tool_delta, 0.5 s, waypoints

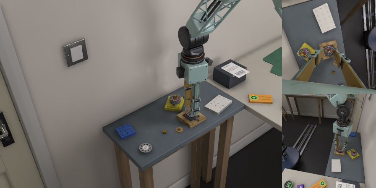R 152 923 1121, 0 100 0, 26 0 -97, 52. Camera 990, -4 60 80, 100 7 0

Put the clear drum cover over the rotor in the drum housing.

R500500510500500500496
